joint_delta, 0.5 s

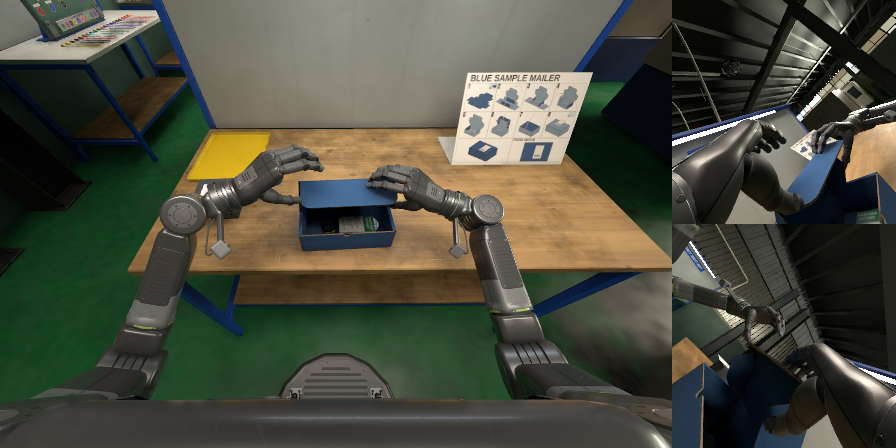R joints 17 23 -5 97 114 -63 -87, 471 -104 1024, 43 78 -46, -6 53 85, 75, tips 12 0 124, 21 91 125, 4 89 125, -13 86 122, -27 87 109. L joints 16 26 -10 121 88 -45 -44, 433 60 1094, 44 -72 -53, -20 50 -84, 77, tips 12 2 124, 21 -90 125, 4 -90 125, -12 -90 122, -28 -92 108. Torso joints 342. Base. Head 0 52. Camera 71 1 1426, 61 0 -79, 0 -100 0

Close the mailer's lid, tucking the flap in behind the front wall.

R500499500499500500499497t502503500i500498500m500499500r500500500 L489427430549263541645492t505491500i500500500m500500500r500500500l500499500 B500500500
